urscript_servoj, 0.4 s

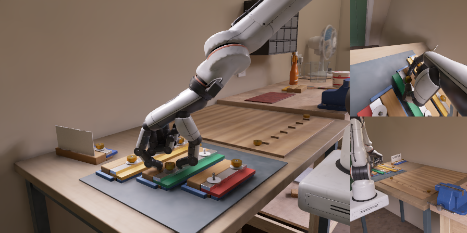R joints -54 1 127 -48 27 52, 416 404 34, 0 -1 -100, 87 50 -1, 14, tips 20 40 155, 30 90 156, 9 63 99, -14 58 88, -31 58 79. Torso joints 435. Camera -38 858 317, 67 -71 -24, -73 -68 -4
servoj([-0.9450, 0.0174, 2.2092, -0.8448, 0.4654, 0.9046])
rq_move(228)
set_thumb([0.020, 0.040, 0.155])
set_index([0.030, 0.090, 0.156])
set_middle([0.009, 0.063, 0.099])
set_ring([-0.014, 0.058, 0.088])
set_little([-0.031, 0.058, 0.079])
set_torso([0.435])

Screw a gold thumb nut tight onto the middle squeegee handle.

servoj([-0.9451, 0.0173, 2.2090, -0.8453, 0.4666, 0.9048])
rq_move(255)
set_thumb([0.012, 0.052, 0.154])
set_index([0.038, 0.078, 0.155])
set_ring([-0.014, 0.058, 0.087])
set_little([-0.030, 0.058, 0.080])
